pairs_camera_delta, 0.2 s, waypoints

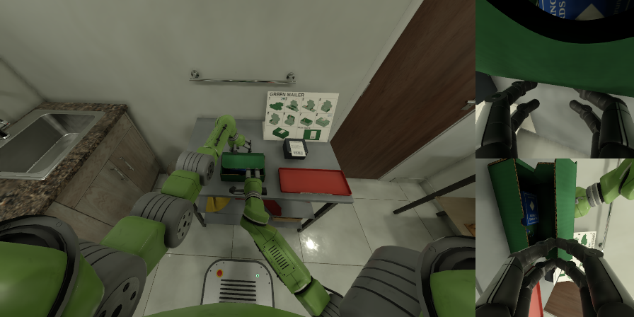R 64 65 716, 4 -50 86, 2 -86 -50, 0, tips 18 -5 147, 18 7 146, -18 7 147, -18 -5 147. L 31 -51 932, 35 41 84, -94 11 33, 52, tips 19 33 146, 18 -35 147, -18 -33 147, -18 33 146. Base. Camera 1571, 0 -61 -79

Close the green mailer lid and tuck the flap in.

R: position x=-1 y=-19 z=-26 rotation rx=-11.4 ry=-0.6 rz=+0.1 thumb thumb_x=+0 thumb_y=+3 thumb_z=-2 index index_x=+0 index_y=-5 index_z=-2 middle middle_x=+0 middle_y=-6 middle_z=-3 ring ring_x=+0 ring_y=+4 ring_z=-3 | L: position x=+0 y=+0 z=+1 rotation rx=+0.3 ry=+0.0 rz=-0.1 grip=-1 thumb thumb_x=+0 thumb_y=+0 thumb_z=+0 index index_x=+0 index_y=+0 index_z=-1 middle middle_x=+0 middle_y=-1 middle_z=+0 ring ring_x=+0 ring_y=+1 ring_z=+0 | base forward=+0 left=+0 turn_left=+0.0
